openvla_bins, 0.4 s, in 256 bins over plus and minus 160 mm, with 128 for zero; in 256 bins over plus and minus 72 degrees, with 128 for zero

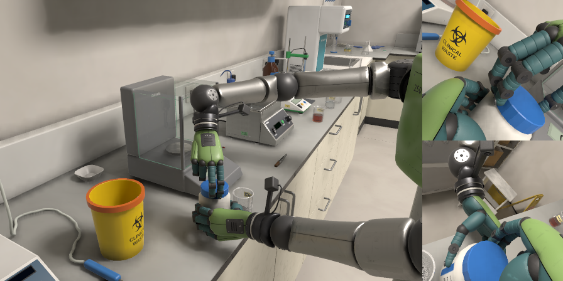R 7 113 846, 0 92 39, 9 39 -92, 61, tips 14 9 124, 24 85 125, 6 85 125, -10 40 59, -21 40 53. L 11 168 863, -24 -10 97, 97 -10 23, 71, tips 15 -6 124, 21 -91 126, 4 -91 125, -12 -90 122, -27 -87 109. Camera 1448, 0 -92 -38

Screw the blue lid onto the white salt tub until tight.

128 130 129 128 152 138 123 128 128 128 128 128 128 128 128 128 127 129 127 128 129 127 128 128 128 128 128 128 148 128 128 128 128 128 128 128 128 128 128 128 128 128 128 128
